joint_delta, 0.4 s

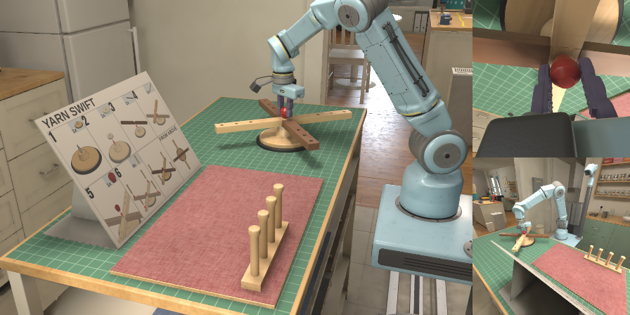R joints -20 29 -52 105 7 69 64, 504 -139 100, 0 0 -100, -82 57 0, 28. Torso joints 455. Base. Camera 152 1213 551, 32 -86 -40, -94 -34 -2

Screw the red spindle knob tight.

R421569340512580566875489 B500500500
